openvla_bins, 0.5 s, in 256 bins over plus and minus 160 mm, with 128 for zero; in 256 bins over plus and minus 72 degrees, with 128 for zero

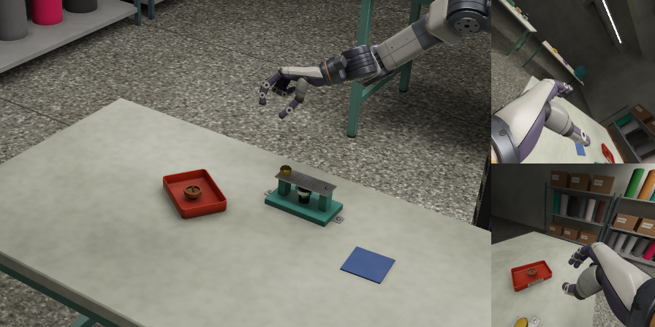R 66 -134 1921, -56 82 15, -79 -58 19, 40, tips 15 19 125, 24 74 126, 7 74 125, -10 40 66, -21 39 60. L 699 64 1471, -95 -19 23, 29 -43 85, 96, tips 15 12 123, 21 -106 124, 4 -106 125, -13 -107 122, -28 -104 102. Base. Camera 1082, 4 -85 -52

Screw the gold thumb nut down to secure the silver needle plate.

124 123 139 117 124 143 106 128 128 128 128 128 128 128 128 128 128 128 128 128 128 128 128 128 128 128 128 128 255 128 128 128 128 128 128 128 128 128 128 128 128 128 128 128 128 128 128
